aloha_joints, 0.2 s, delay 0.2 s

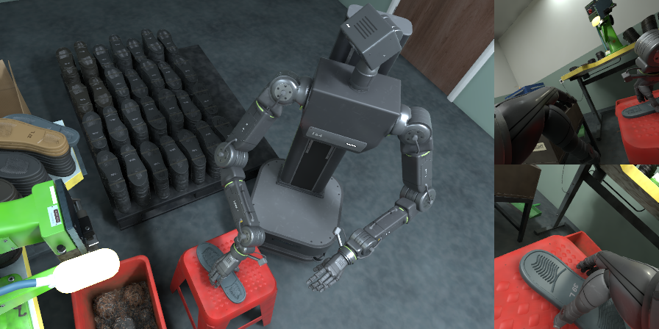R joints 24 25 -45 81 -2 -71 82, 546 -210 467, 5 6 -100, 80 -60 1, 81, tips 13 -8 104, 17 87 105, 3 88 106, -10 88 102, -24 86 87. L joints 6 33 -38 105 14 -13 34, 492 61 582, 40 -53 -75, -78 24 -58, 81, tips 13 10 103, 18 -88 105, 3 -90 105, -10 -90 102, -23 -88 86. Torso joints 491. Camera 967 -193 1706, -59 -5 -80, -27 95 14
[0.097, 0.572, -0.655, 1.835, 0.245, -0.233, 0.600, 1.00, 0.013, 0.010, 0.103, 0.018, -0.088, 0.105, 0.003, -0.090, 0.105, -0.010, -0.090, 0.102, -0.023, -0.088, 0.086, 0.425, 0.440, -0.790, 1.418, -0.031, -1.232, 1.435, 1.00, 0.013, -0.008, 0.104, 0.017, 0.087, 0.105, 0.003, 0.088, 0.106, -0.010, 0.088, 0.102, -0.024, 0.086, 0.087, 0.491]

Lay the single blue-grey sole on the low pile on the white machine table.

[0.098, 0.572, -0.656, 1.834, 0.245, -0.232, 0.600, 1.00, 0.013, 0.010, 0.103, 0.018, -0.089, 0.104, 0.003, -0.090, 0.105, -0.011, -0.090, 0.102, -0.024, -0.088, 0.087, 0.426, 0.428, -0.795, 1.391, -0.040, -1.219, 1.437, 1.00, 0.013, -0.007, 0.104, 0.017, 0.087, 0.105, 0.003, 0.087, 0.105, -0.010, 0.088, 0.102, -0.024, 0.086, 0.087, 0.491]
